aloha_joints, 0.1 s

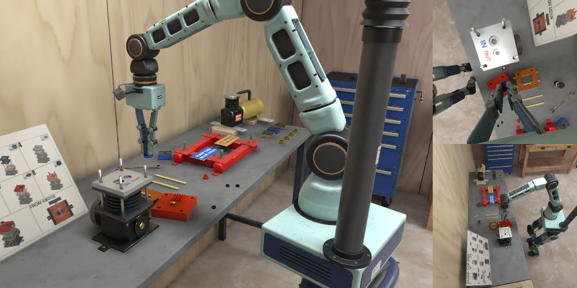R joints -18 24 -3 92 1 65 93, 519 136 229, 0 0 -100, 98 21 0, 10. Torso joints 396. Base. Camera -294 757 605, 62 -70 -34, -74 -67 2
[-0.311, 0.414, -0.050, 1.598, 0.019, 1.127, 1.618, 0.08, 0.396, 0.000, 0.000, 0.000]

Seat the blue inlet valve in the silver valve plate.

[-0.387, 0.418, -0.032, 1.541, 0.014, 1.182, 1.712, 0.01, 0.396, 0.000, 0.000, 0.000]
